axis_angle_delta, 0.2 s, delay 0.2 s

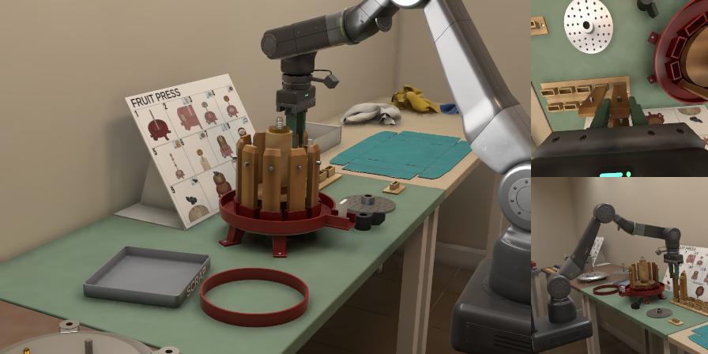R 627 -223 150, 0 0 -100, 1 100 0, 33. Base. Camera -51 1274 542, 43 -86 -28, -89 -45 2

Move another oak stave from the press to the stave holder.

position: 0.0 0.0 -0.9; rotation: 0.98 0.12 0.17 0.2; gripper: 0.0
base: 0.0 0.0 0.0
